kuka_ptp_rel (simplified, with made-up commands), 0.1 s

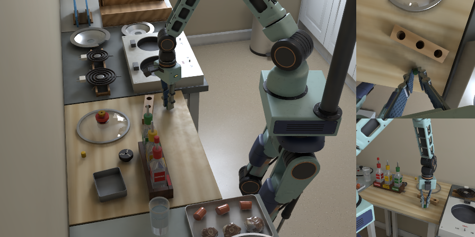R joints 35 41 19 116 -27 27 -36, 436 -141 888, 0 0 -100, 64 -77 0, 15. Torso joints 438. Base. Camera 378 1264 1972, 1 -77 -64, -100 -1 0

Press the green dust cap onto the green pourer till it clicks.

PTP_REL {A1 0.00, A2 -0.62, A3 0.32, A4 0.20, A5 0.30, A6 0.44, A7 0.04}
GRIP(0.0)
